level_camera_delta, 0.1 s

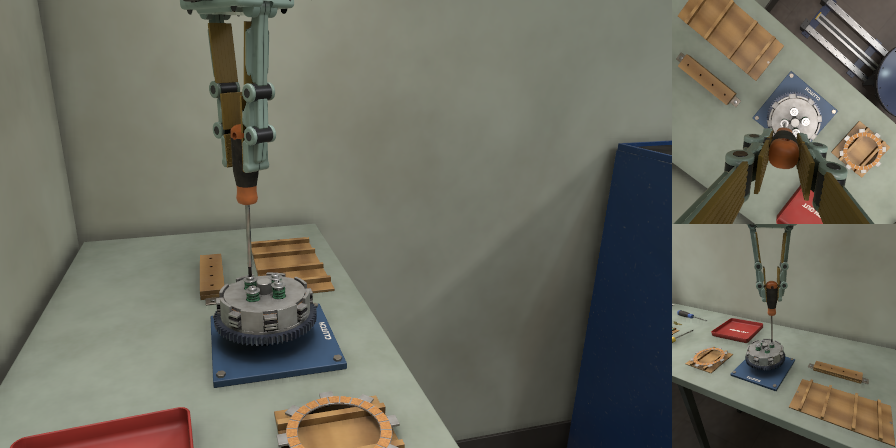R -115 125 663, 0 100 0, 71 0 -70, 31. Base. Camera 395, 0 32 95, 100 0 0

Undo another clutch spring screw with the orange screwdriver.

R500503499500501500491 B500500500
